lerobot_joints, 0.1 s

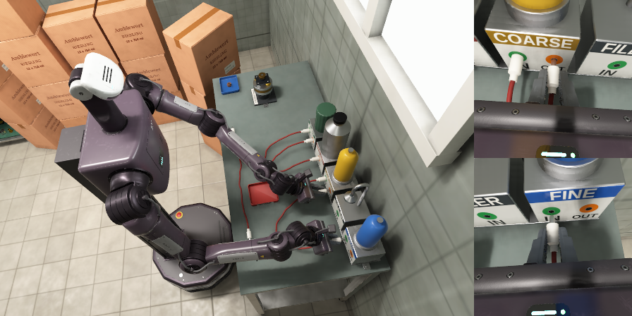R joints 20 20 -2 78 -28 -49 -149, 687 -315 57, 68 1 -73, 2 -100 0, 16. L joints 53 -9 -76 46 3 -55 -106, 693 -114 57, 79 0 -61, 1 -100 0, 16. Torso joints 810. Base. Camera 429 -625 1198, -4 54 -84, 98 -13 -13
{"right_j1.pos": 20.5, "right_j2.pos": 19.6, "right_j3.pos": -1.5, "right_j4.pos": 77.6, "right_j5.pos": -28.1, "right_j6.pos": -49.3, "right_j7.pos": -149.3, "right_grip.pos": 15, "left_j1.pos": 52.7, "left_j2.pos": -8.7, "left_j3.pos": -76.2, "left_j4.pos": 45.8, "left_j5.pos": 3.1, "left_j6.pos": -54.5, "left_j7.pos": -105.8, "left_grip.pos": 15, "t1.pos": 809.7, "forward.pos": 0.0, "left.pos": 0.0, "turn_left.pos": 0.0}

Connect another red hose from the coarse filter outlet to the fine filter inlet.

{"right_j1.pos": 20.8, "right_j2.pos": 19.5, "right_j3.pos": -1.7, "right_j4.pos": 77.3, "right_j5.pos": -28.1, "right_j6.pos": -49.4, "right_j7.pos": -149.3, "right_grip.pos": 0, "left_j1.pos": 53.3, "left_j2.pos": -9.9, "left_j3.pos": -75.6, "left_j4.pos": 43.1, "left_j5.pos": 2.5, "left_j6.pos": -53.1, "left_j7.pos": -105.9, "left_grip.pos": 0, "t1.pos": 809.7, "forward.pos": 0.0, "left.pos": 0.0, "turn_left.pos": 0.0}
